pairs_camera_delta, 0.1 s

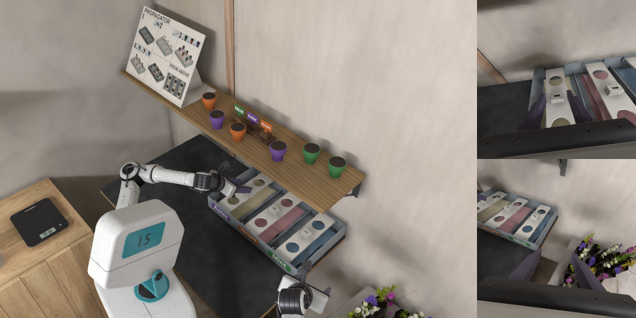R 231 382 1217, 38 13 92, 85 35 -40, 77. L 20 110 1639, 57 12 81, 68 48 -55, 54. Base. Camera 2153, -1 -75 -66

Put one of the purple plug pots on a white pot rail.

R: position x=+0 y=+0 z=+0 | L: position x=-17 y=-7 z=-17 rotation rx=+1.3 ry=+1.0 rz=-1.2 grip=+4
